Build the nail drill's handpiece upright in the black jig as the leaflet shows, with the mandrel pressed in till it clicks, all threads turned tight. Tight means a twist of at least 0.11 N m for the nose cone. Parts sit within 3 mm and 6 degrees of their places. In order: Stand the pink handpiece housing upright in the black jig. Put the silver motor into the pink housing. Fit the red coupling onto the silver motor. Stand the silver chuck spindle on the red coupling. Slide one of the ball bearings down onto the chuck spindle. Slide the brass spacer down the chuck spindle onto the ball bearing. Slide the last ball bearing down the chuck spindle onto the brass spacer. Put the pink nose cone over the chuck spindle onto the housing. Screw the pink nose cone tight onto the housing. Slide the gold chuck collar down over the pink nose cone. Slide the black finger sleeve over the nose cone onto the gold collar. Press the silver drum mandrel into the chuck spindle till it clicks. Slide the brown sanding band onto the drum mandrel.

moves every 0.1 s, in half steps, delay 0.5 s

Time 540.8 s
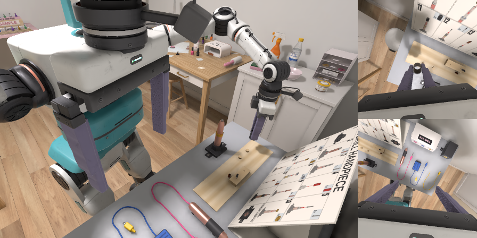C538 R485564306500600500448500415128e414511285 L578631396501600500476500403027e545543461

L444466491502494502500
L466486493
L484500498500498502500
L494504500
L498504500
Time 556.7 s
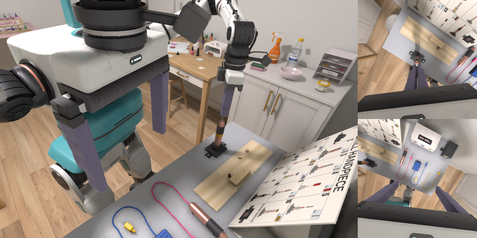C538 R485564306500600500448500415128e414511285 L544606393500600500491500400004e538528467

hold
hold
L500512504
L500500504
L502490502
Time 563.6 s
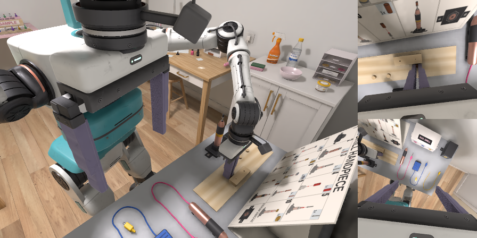C538 R485564306500600500448500415128e414511285 L549648361500600500428500430008e546550429

L493410544502468500500
L491414558502470502500e485454562
L491426572500470502500e481460576
L489440582500470500500
L489452582502472500500
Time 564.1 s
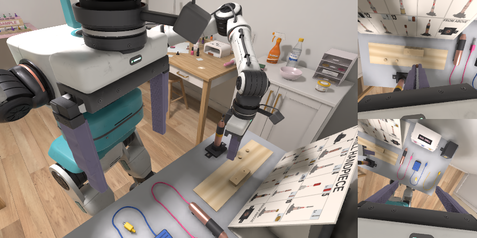C538 R485564306500600500448500415128e414511285 L549625364501600499448500414008e544538436

L491462570502474502500
L493480548502480502500
L498496528502488500500
L500506512502494500500
L500506504
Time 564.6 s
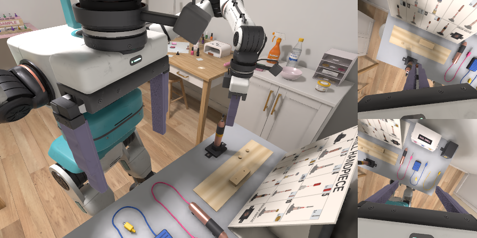C538 R485564306500600500448500415128e414511285 L546604383501600499475499403008e540527455

L500504502502498500500
L500502500
L500502500500500500500
hold
L500500500
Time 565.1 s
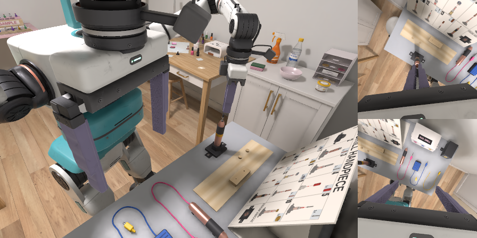C538 R485564306500600500448500415128e414511285 L545601392500600500489500401008e537527467

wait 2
L488504502
L480508504
L486508502
L494508500
L500508500
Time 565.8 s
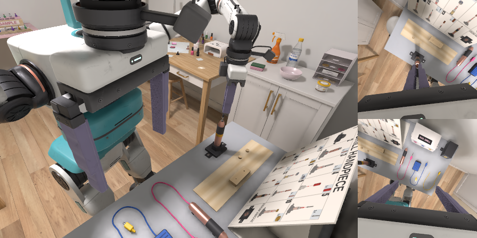C538 R485564306500600500448500415128e414511285 L545602392500600500489500401008e537527467

L500508500e500498500
L500508500e500496500
L500508500
hold
hold
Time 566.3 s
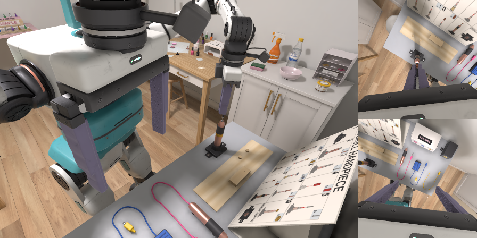C538 R485564306500600500448500415128e414511285 L542603393500600500489500401008e537527467

hold
L500506500
L500514500
L500514500
L500510500
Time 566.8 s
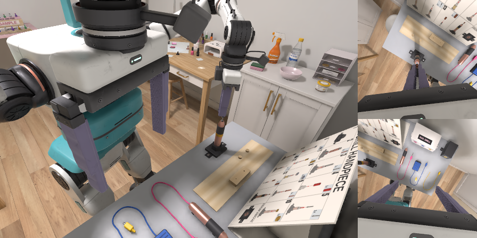C538 R485564306500600500448500415128e414511285 L542605393500600500489500401008e537527467

L500506500
hold
hold
L500502500500500500511
hold
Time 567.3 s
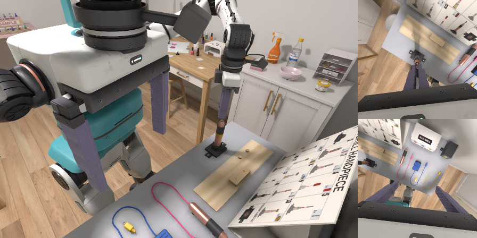C538 R485564306500600500448500415128e414511285 L542608393500600500489500401008e538528467

hold
hold
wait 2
L500486500
L500464502
L512448518500500500532
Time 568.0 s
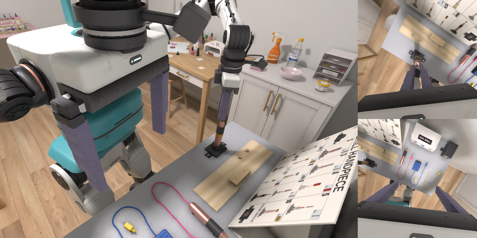C538 R485564306500600500448500415128e414511285 L542608393500600500489500401019e538528467

L529444548
L541448569e477506562
L543458573e477510560
L535468561
L523480540
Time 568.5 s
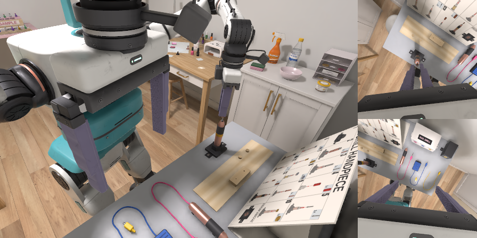C538 R485564306500600500448500415128e414511285 L542603393500600500489500401019e537527467

L514490522
L508494512
L504496504
hold
hold
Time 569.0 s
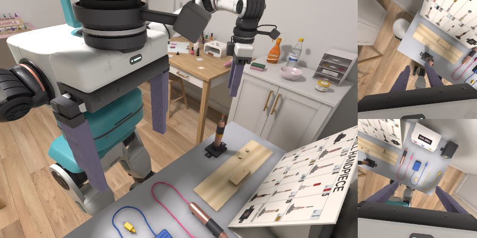C538 R485564306500600500448500415128e414511285 L551592409500600499489499401051e532529481

hold
hold
hold
hold
hold
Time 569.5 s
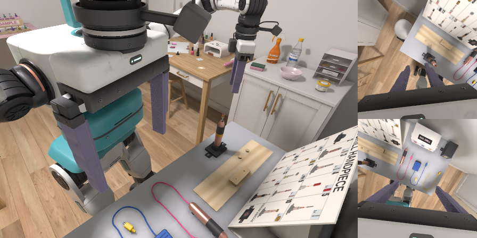C538 R485564306500600500448500415128e414511285 L554590412500600500489500401051e531530483

hold
hold
hold
hold
hold
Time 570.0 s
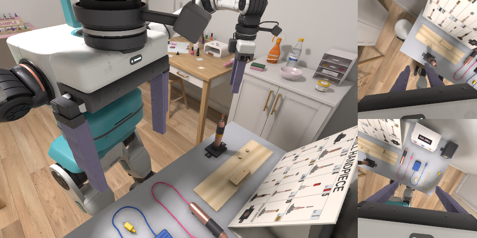C538 R485564306500600500448500415128e414511285 L553590412500600500489500401051e531530483

done
